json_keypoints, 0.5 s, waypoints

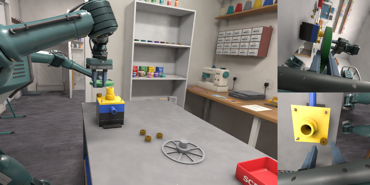R 424 58 169, -1 0 -100, -99 -16 1, 36. L 505 303 140, -15 -99 1, 1 1 100, 16. Base. Camera 203 -714 323, 48 85 -22, 88 -48 6
{"right": {"points": [424.8, 58.4, 289.4, 451.6, 62.4, 169.2, 396.7, 53.6, 169.5]}, "left": {"points": [522.1, 421.8, 139.2, 504.7, 303.2, 158.0, 504.3, 303.0, 122.2]}, "base": [0.0, 0.0, 0.000]}

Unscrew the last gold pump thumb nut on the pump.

{"right": {"points": [425.1, 59.3, 248.8, 451.9, 63.0, 128.7, 397.0, 54.1, 129.0]}, "left": {"points": [522.0, 421.8, 139.0, 504.7, 303.3, 156.8, 504.2, 303.0, 123.3]}, "base": [-0.1, -0.1, 0.000]}
